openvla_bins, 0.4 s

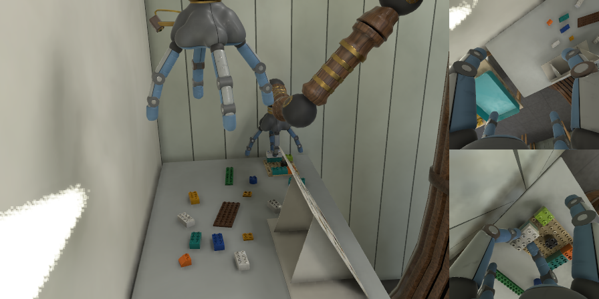R 214 7 1908, 3 91 42, 7 41 -91, 25, tips 0 -23 178, 116 0 177, 0 21 178, -115 0 177. L -23 -84 809, 5 93 37, -28 -34 90, 195, tips 0 110 179, 110 0 179, 0 -110 179, -110 0 179. Camera 769, -5 -93 -37

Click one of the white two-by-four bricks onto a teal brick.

128 131 129 128 128 128 13 128 128 128 128 128 128 128 128 128 128 128 128 128 128 128 128 128 128 255 128 128 128 128 128 128 128 128 128 128 128 128
